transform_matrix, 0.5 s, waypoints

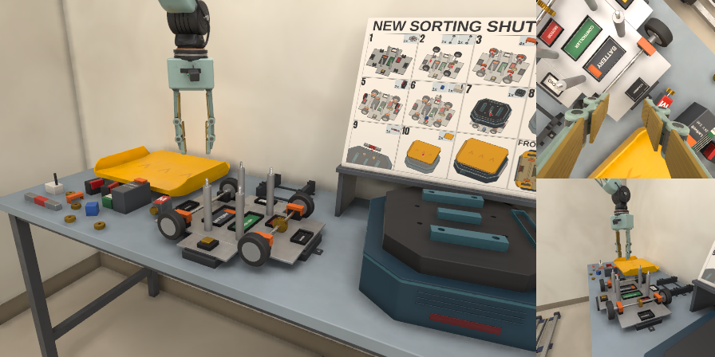R 881 161 227, 1 -1 -100, -56 83 -1, 57. Base. Camera 52 -495 510, 84 42 -34, 46 -89 3
matrix: -0.826 -0.563 0.006 0.881 -0.563 0.826 -0.011 0.161 0.001 -0.012 -1.000 0.227; gripper: 0.057
base: 0.000 0.000 0.000

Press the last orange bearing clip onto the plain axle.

matrix: -0.533 -0.846 0.000 0.829 -0.846 0.533 -0.001 0.348 0.000 0.000 -1.000 0.189
